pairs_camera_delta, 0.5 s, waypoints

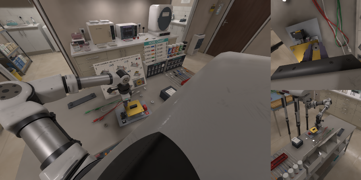R -70 92 633, -1 72 70, -35 -66 67, 22. Base. Camera 601, 0 -72 -69

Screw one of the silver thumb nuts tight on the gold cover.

position x=+0 y=+0 z=+0 rotation rx=+0.1 ry=+0.6 rz=+0.3 grip=-5 | base forward=+0 left=+0 turn_left=+0.0
